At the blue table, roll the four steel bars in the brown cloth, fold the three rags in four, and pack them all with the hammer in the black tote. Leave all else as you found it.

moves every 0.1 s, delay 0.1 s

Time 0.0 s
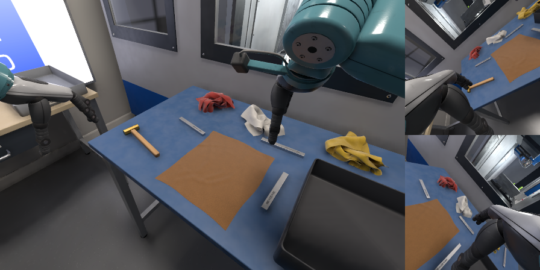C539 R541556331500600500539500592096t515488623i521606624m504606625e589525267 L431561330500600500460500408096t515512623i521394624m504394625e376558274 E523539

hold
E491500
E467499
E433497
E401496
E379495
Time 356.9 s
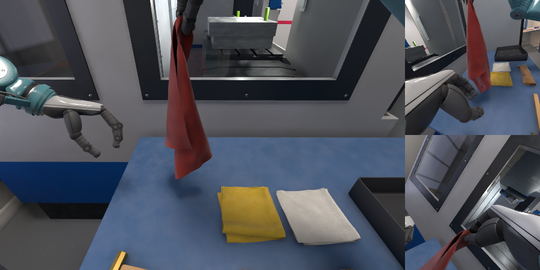C535 R495506338472592529470463588000t516541625i522551626m504549624e577512291 L448565332539585465424509436028t515475624i521432625m504432625e381536269 E500536

R502497468498500499500 L501499496497499497500
R502499474498500499500 L501499497498499498500
R501500481 L501500498498499498500
R501500486 L500500498
R500500493
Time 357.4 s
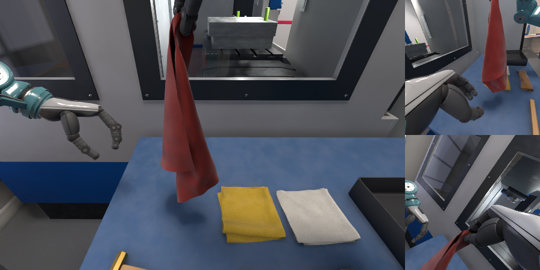C535 R496505324472592526469465588000t516541625i522551626m504549624e578509290 L448565330544582462426509434028t515475624i521432625m504432625e380537268 E500536

R500500498
R500500500
R500500500499500500500
hold
hold
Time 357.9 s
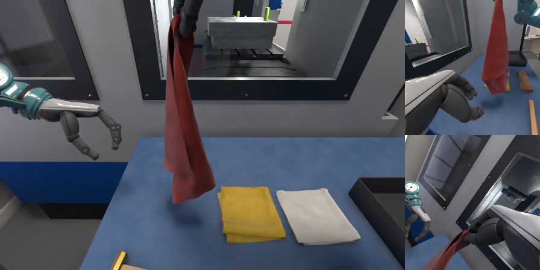C535 R496505323472593525469466589000t516541625i522551626m504549624e578509290 L448565329544582462426509434028t515475624i521432625m504432625e380537268 E500536

hold
hold
hold
hold
hold
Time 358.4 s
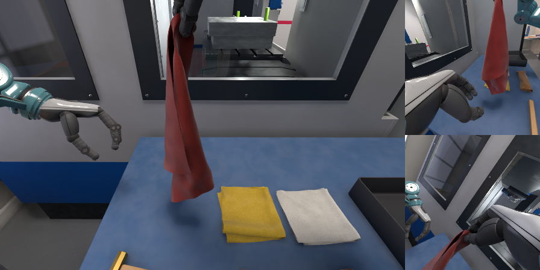C535 R496505323472593525469466589000t516541625i522551626m504549624e578509290 L448565329544582462426509434028t515475624i521432625m504432625e380537268 E500536

hold
hold
hold
hold
hold
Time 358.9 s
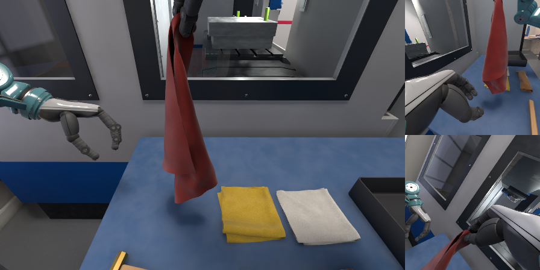C535 R496505323472593525469466589000t516541625i522551626m504549624e578509290 L448565329544582462426509434028t515475624i521432625m504432625e380537268 E500536

hold
hold
hold
hold
hold
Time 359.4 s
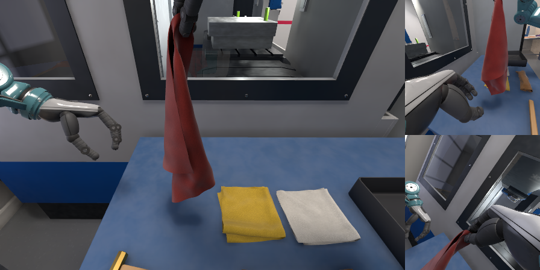C535 R496505323472593525469466589000t516541625i522551626m504549624e578509290 L448565329544582462426509434028t515475624i521432625m504432625e380537268 E500536

hold
hold
hold
hold
hold
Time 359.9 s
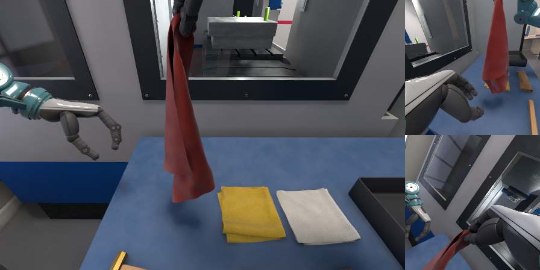C535 R496505323472593525469466589000t516541625i522551626m504549624e578509290 L448565329544582462426509434028t515475624i521432625m504432625e380537268 E500536

hold
hold
hold
hold
hold
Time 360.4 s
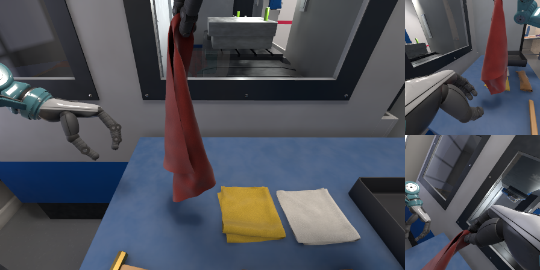C535 R496505323472593525469466589000t516541625i522551626m504549624e578509290 L448565329544582462426509434028t515475624i521432625m504432625e380537268 E500536

hold
hold
hold
hold
hold
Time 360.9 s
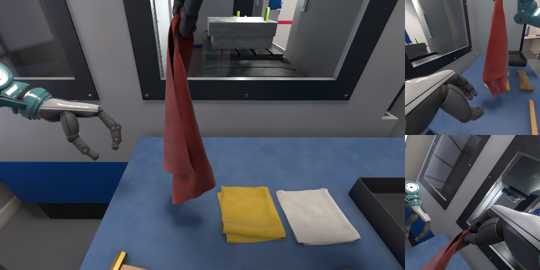C535 R496505323472593525469466589000t516541625i522551626m504549624e578509290 L448565329544582462426509434028t515475624i521432625m504432625e380537268 E500536

hold
hold
hold
hold
hold
hold
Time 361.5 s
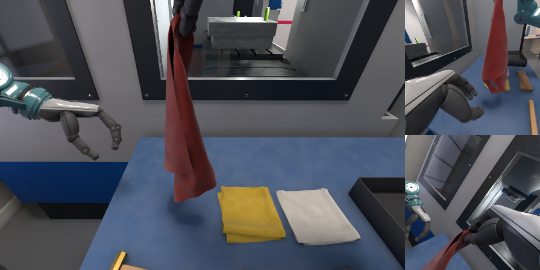C535 R496505323472593525469466589000t516541625i522551626m504549624e578509290 L448565329544582462426509434028t515475624i521432625m504432625e380537268 E500536

hold
hold
hold
hold
hold
R500500500500498500500 L500500500499500499500
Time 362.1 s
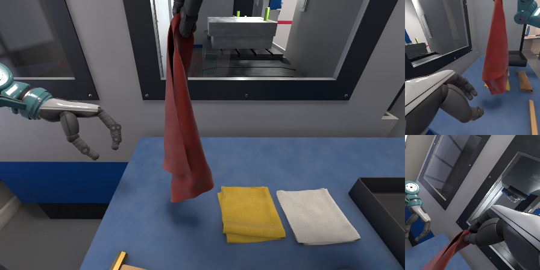C535 R496505323472593525469466589000t516541625i522551626m504549624e578509290 L448565329544582462426509434028t515475624i521432625m504432625e380537268 E500536

R500500500500496500500 L500500500498499498500e500498500
R501500500500494501500 L501501501497498498500
R501500499501492502500 L501501501497497497500
R501500498501489502500 L501501501496497496500
R501501499500487502500 L500501500495497495500
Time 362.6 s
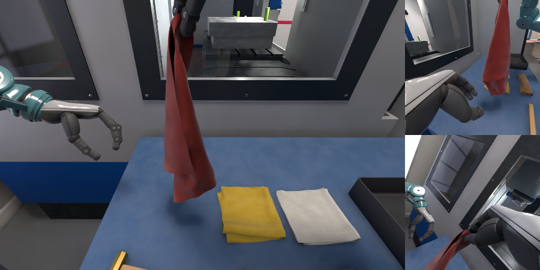C535 R496505322468592523458465584000t516542625i522551626m504549624e581513291 L449565330549577460429509431028t515475624i521432625m504432625e380538268 E500536

R501500499500486502500e509511502 L500501500494496494500
R501500499500487502500 L501501500494496494500
R501500499500487502500 L501501500494496495500
R501501499500487502500 L501502501494496495500
R501501500500486502500 L501501501494496495500
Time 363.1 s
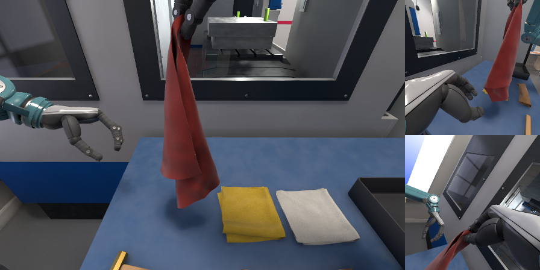C535 R496505322460591514441463571000t516542625i522551626m504549624e585519292 L449566330559567456435508425028t515475624i521432625m504432625e379540267 E500536

R501501499500486502500 L501501500495497494500
R501500499500487502500 L501501500495497494500
R501500499500487502500 L500502500494496495500
R501501499500486502500 L501502500494496495500
R501501499500486502500 L501501500495496494500e498509497
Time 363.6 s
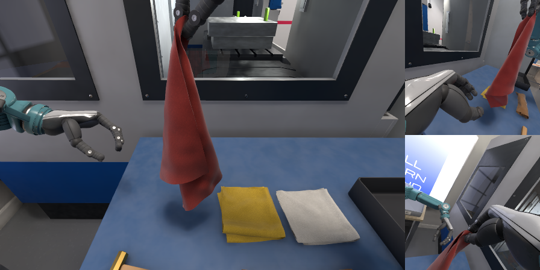C535 R497505321455589503426460554000t516542625i522551626m504549624e584526294 L450566330568556453440506420028t515475624i521432625m504432625e378543266 E500536

R501501500500487501500 L502501500495496494500
R500500499500487501500 L501502500495496494500
R500500499500487501500 L501501500495496494500e498510496
R500501499500486502500 L502502500495496494500
R500501500500486502500 L502502500496496494500
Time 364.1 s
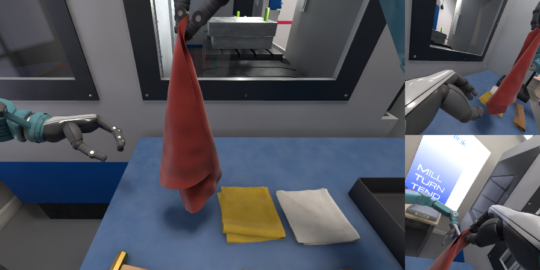C535 R497506320453588492416458535000t516542625i521551626m504549624e581529296 L451566330577544454447504415028t515475624i521432625m504432625e377547264 E500536

R501500499500487501500 L502501500496496494500e498509494
R500500499500487501500 L502501499496496494500
R500501499500487501500 L502502499495495494500
R500501500500487501500 L502502500495495494500
R500500499500486501500 L502502500496496494500e498509494
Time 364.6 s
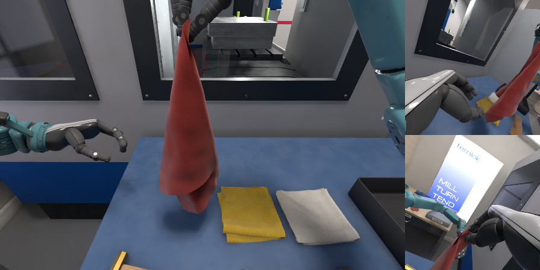C535 R497506319454587481411456513000t516542625i521551626m504549624e575530297 L453566330585531458455503411028t515475624i521432625m504432625e376551262 E500536

R500500499500486502500 L502502500496496494500
R500501499500487501500 L502502499495496494500
R500501499500489501500 L502501499496496494500e499509495
R500500499500491501500 L501501499497497495500
R499500500500493501500 L501501500498498497500
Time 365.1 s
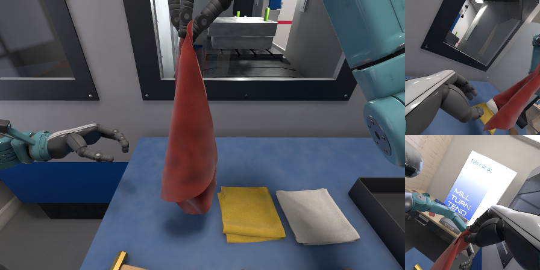C535 R497506318457586471412454494000t516542625i521551626m504549624e568529298 L454567330590520462461500408028t515475624i521432625m504432625e376556259 E500536

R500500500500495500500 L501501500498499498500e500506498
R500500500500497500500 L501500500499499499500
L500500500
hold
hold
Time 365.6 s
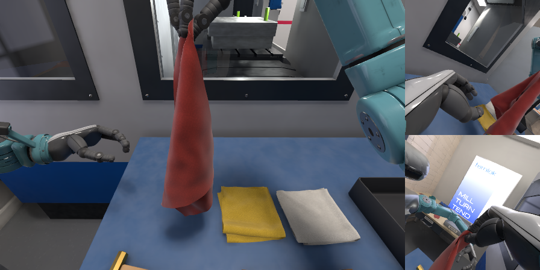C535 R497506318458585469412453489000t516542625i521551626m504549624e566527298 L454567330591517463462500407028t515475624i521432625m504432625e375557258 E500536

R500500500
hold
hold
hold
hold
hold
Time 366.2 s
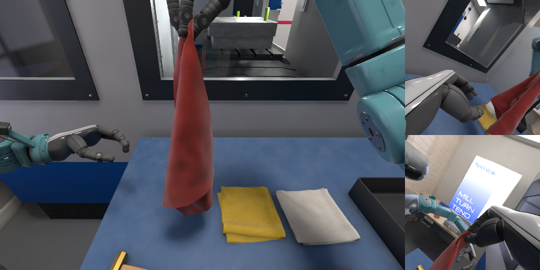C535 R497506318458585469412453489000t516542625i521551626m504549624e566527298 L454567330591517463462500407028t515475624i521432625m504432625e375557258 E500536

hold
hold
hold
hold
hold
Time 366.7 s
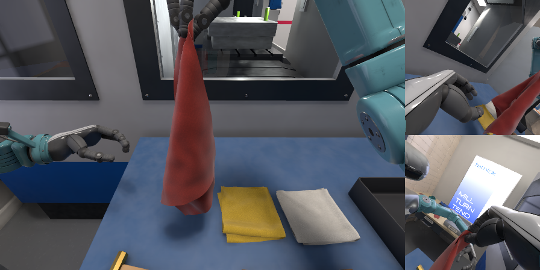C535 R497506318458585469412453489000t516542625i521551626m504549624e566527298 L454567330591517463462500407028t515475624i521432625m504432625e375557258 E500536

hold
hold
hold
hold
hold
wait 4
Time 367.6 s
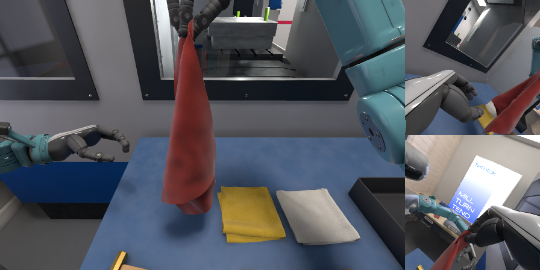C535 R497506318458585469412453489000t516542625i521551626m504549624e566527298 L454567330591517463462500407028t515475624i521432625m504432625e375557258 E500536

hold
hold
hold
hold
hold
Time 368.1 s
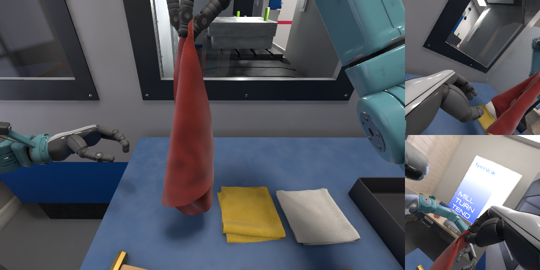C535 R497506318458585469412453489000t516542625i521551626m504549624e566527298 L454567330591517463462500407028t515475624i521432625m504432625e375557258 E500536

hold
hold
R500500500502500500500
R500500500504501499500
R500499500505502499500
R500499500507502499500
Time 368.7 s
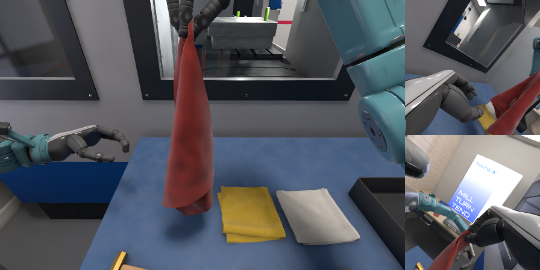C535 R497506318459587474412455489000t516542625i521551626m504549624e566527298 L454567330591517463462500407028t515475624i521432625m504432625e375557258 E500536

R500500501509502499500
R500500500511503498500
R500499500512504498500e510496498
R500499500512503499500
R500500501512503498500
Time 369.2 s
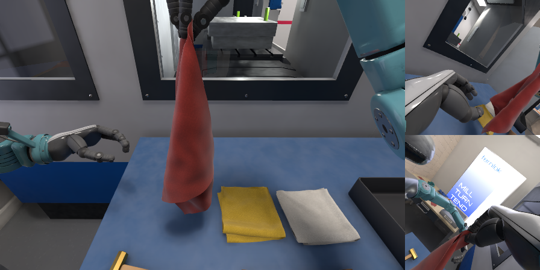C535 R497506319460592493410460485000t516542625i521551626m504549624e570526297 L454567330591517463462500407028t515475624i521432625m504432625e375557258 E500536

R500500501512503498500
R500499500512504498500
R500500500511504499500
R500500500511503499500
R500501501512503498500
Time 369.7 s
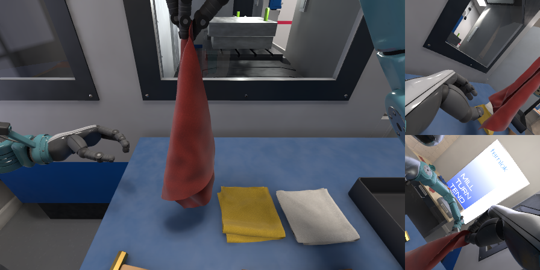C535 R497506320463592515408466483000t516542625i522551626m504549624e574525297 L454567330591517463462500407028t515475624i521432625m504432625e375557258 E500536

R499500501512504498500
R499500500512504498500
R500500500512503498500
R500501501512503498500
R499501501511503499500
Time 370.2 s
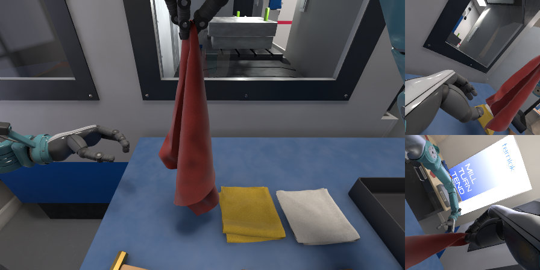C535 R497506322469587538405474482000t516543625i522551626m504549624e577525296 L454567330591517463462500407028t515475624i521432625m504432625e375557258 E500536

R499500500511503499500
R500500500510503498500
R500500500509503498500
R500501500506502499500
R500501500504501500500
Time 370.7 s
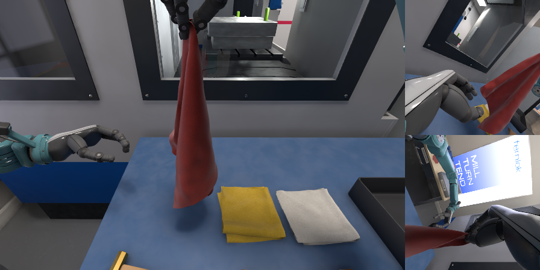C535 R497506322473580553404479483000t516543625i522551626m504549624e579524295 L454567330591517463462500407028t515475624i521432625m504432625e375557258 E500536

hold
R500500501501500500500
hold
hold
hold
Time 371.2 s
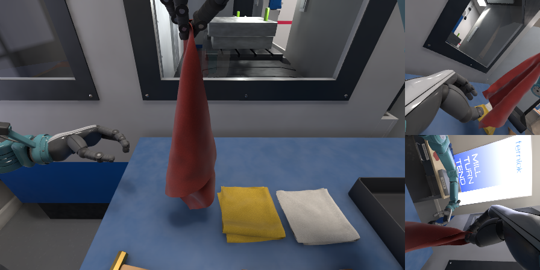C535 R497506323473579555404479483000t516543625i522551626m504549624e579525295 L454567330591517463462500407028t515475624i521432625m504432625e375557258 E500536

hold
hold
hold
hold
hold
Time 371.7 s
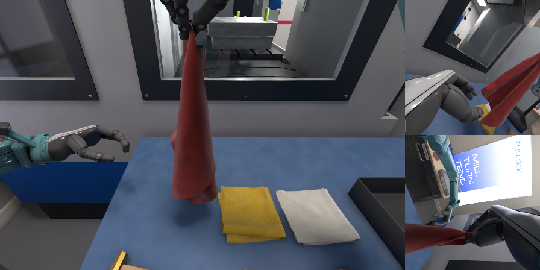C535 R497506323473579555404479483000t516543625i522551626m504549624e579525295 L454567330591517463462500407028t515475624i521432625m504432625e375557258 E500536

hold
hold
hold
hold
hold
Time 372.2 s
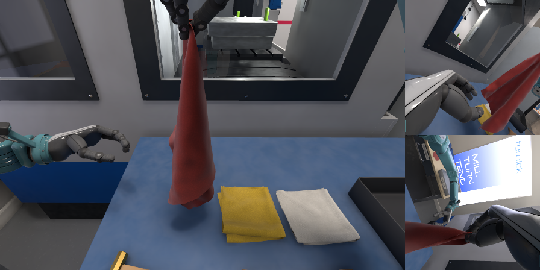C535 R497506323473579555404479483000t516543625i522551626m504549624e579525295 L454567330591517463462500407028t515475624i521432625m504432625e375557258 E500536

hold
hold
hold
hold
hold
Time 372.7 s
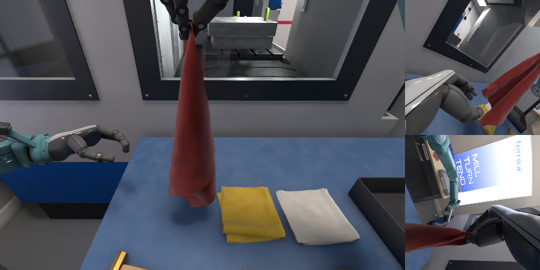C535 R497506323473579555404479483000t516543625i522551626m504549624e579525295 L454567330591517463462500407028t515475624i521432625m504432625e375557258 E500536

hold
hold
hold
hold
hold
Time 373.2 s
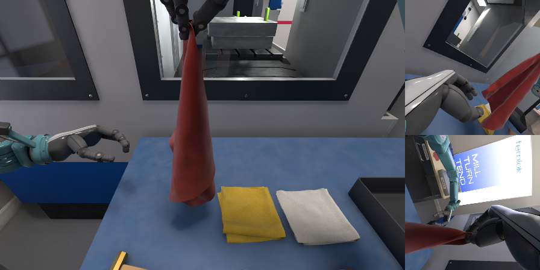C535 R497506323473579555404479483000t516543625i522551626m504549624e579525295 L454567330591517463462500407028t515475624i521432625m504432625e375557258 E500536

hold
hold
hold
hold
hold
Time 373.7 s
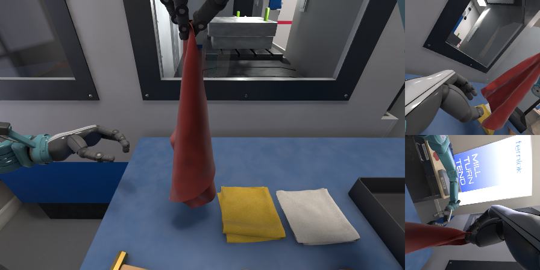C535 R497506323473579555404479483000t516543625i522551626m504549624e579525295 L454567330591517463462500407028t515475624i521432625m504432625e375557258 E500536

hold
hold
hold
hold
hold
R500500499500499500500 L501500500500501500500
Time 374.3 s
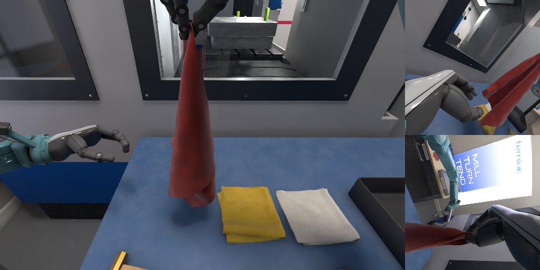C535 R497506323473579555404479483000t516543625i522551626m504549624e579525295 L454567330591517463462500407028t515475624i521432625m504432625e375557258 E500536

R500500499500498500500 L502500501500502499500
R501500499500496500500 L504500501500503499500e505507506
R502500499500494500500 L505500502500504500500e506509507
R502500499500493500500e502501500 L506501502500504500500e507508509
R502500499500492500500 L508500503500505500500e509508511
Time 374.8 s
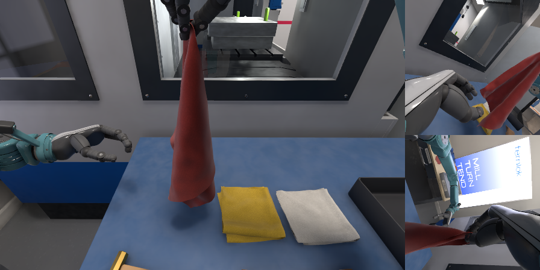C535 R498506322469579553405479477000t516543625i522551626m504549624e580526295 L456567330589517458458500409028t515475624i521432625m504432625e378560261 E500536

R502499499500491500500 L508500502499506500500
R502500499500491501500 L508500503499506500500
R502500499500491501500 L508500503500505499500
R502500499499491500500 L508500503500505499500e511508511
R501500499499491500500 L507500502500506500500e512509511
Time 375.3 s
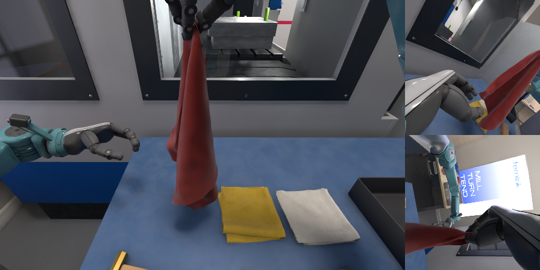C535 R498506321460579547410478462000t516543625i522551626m504549624e579528296 L460567331585516450449500414028t515475624i521432625m504432625e383563268 E500536

R501500499500491500500 L507500502500506500500e512507512
R502500499500491500500 L508500503500505499500e512505512
R502500499500491500500 L508500503500505499500e513506513
R502500499500491500500 L508499503500506500500e513505512
R502500499500491500500 L508500503500506500500e514504512
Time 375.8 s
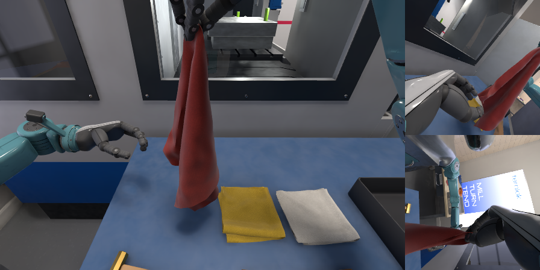C535 R499506321453579540418478447000t516543625i522551626m504549624e576529297 L464567332579515441440500420028t515475624i521432625m504432625e390567274 E500536

R501500499500491501500 L508500503500506500500e515504512
R501500498500491501500 L508500502499506499500e514504511
R502501499499491500500 L508500502499505500500e514503511
R502500499499491500500e498495499 L508500503500505500500e514502510
R501500499500492500500 L507499502500505500500
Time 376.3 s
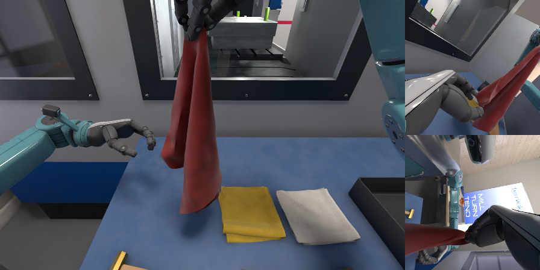C535 R500506319446579530428476435000t516543625i522551626m504549624e574528297 L468567333573514433432500426028t515475624i521432625m504432625e398568280 E500536

R501500500500494500500e500495499 L506500502500504499500
R500500500500496500500 L504500502500503499500
R501500499500497500500 L503500501500502500500
hold
R500500500
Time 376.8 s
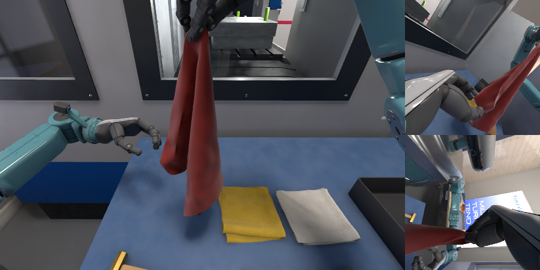C535 R500506319444579525434476428000t516543625i522551626m504549624e573527297 L470566334569514429428500431028t515475624i521432625m504432625e401568283 E500536

hold
hold
hold
hold
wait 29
L504501496
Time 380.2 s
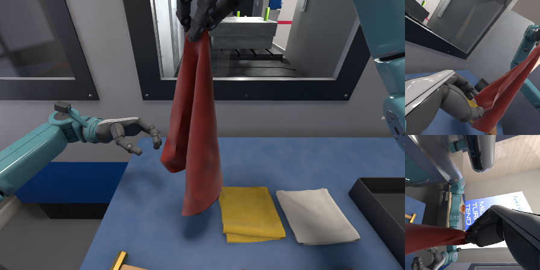C535 R500506319444579525434476429000t516543625i522551626m504549624e573527297 L470566334569514429428500431028t515475624i521432625m504432625e401568283 E500536

L508502491
L510502489
L510503490
L511503490
L511503490500501500500
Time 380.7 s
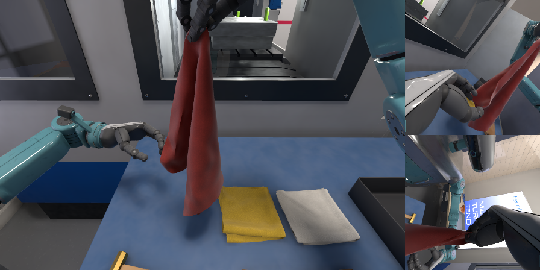C535 R500506319444579525434476429000t516543625i522551626m504549624e573527297 L475568329569514429428500431028t515475624i521432625m504432625e399570280 E500536

L510502490
L510502490
L510502490
L510502489
L510502489
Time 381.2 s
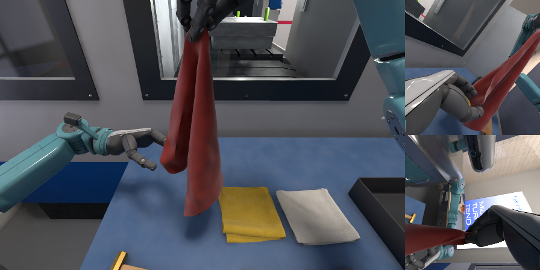C535 R500506319444579525434476429000t516543625i522551626m504549624e573527297 L480569323568514428427500431028t515475624i521432625m504432625e398573278 E500536

L509502490
L506501494
hold
hold
hold
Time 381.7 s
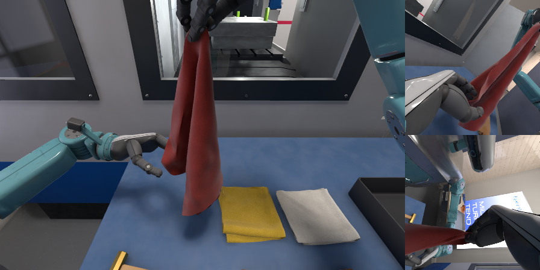C535 R500506319444579525434476429000t516543625i522551626m504549624e573527297 L483569321568514428427500431028t515475624i521432625m504432625e397574277 E500536

L500500500
hold
hold
Lt500496500i500504500m500504500
Lm500505500
Lt500496500i500504500m500505500
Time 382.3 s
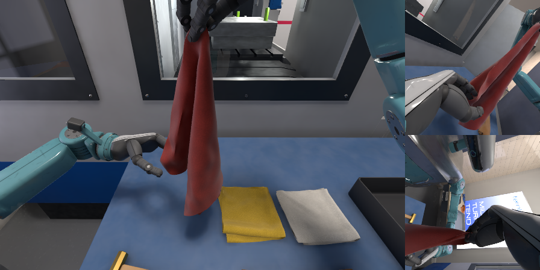C535 R500506319444579525434476429000t516543625i522551626m504549624e573527297 L483569321568514428427500431023t515472624i521435625m504435625e397574277 E500536

Lt500497500i500505500m500505500
Lt500497500m500505500
Lt500497500i500505500m500505500
Lt500497500i500505500m500505500
Lt500497500i500505500m500505500
